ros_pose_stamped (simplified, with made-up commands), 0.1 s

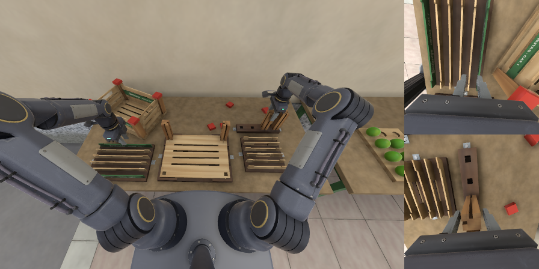R 592 -386 132, 0 0 -100, 100 -1 0, 52. L 415 398 131, 0 0 -100, 100 -1 0, 24. Base. Camera 45 1 746, 56 1 -83, 1 -100 0
right_pose: {position: {x: 0.5924, y: -0.3862, z: 0.1323}, orientation: {x: -0.709, y: -0.705, z: 0.000, w: 0.003}}
right_gripper: {position: 0.0516}
left_pose: {position: {x: 0.4154, y: 0.3978, z: 0.1314}, orientation: {x: -0.709, y: -0.705, z: 0.001, w: 0.001}}
left_gripper: {position: 0.0242}
base: {forward: 0.0000, left: 0.0000, turn_left: 0.000}

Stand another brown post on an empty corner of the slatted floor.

right_pose: {position: {x: 0.5924, y: -0.3863, z: 0.1286}, orientation: {x: -0.709, y: -0.705, z: 0.000, w: 0.003}}
right_gripper: {position: 0.0236}
left_pose: {position: {x: 0.4152, y: 0.3979, z: 0.1314}, orientation: {x: -0.709, y: -0.705, z: 0.002, w: 0.001}}
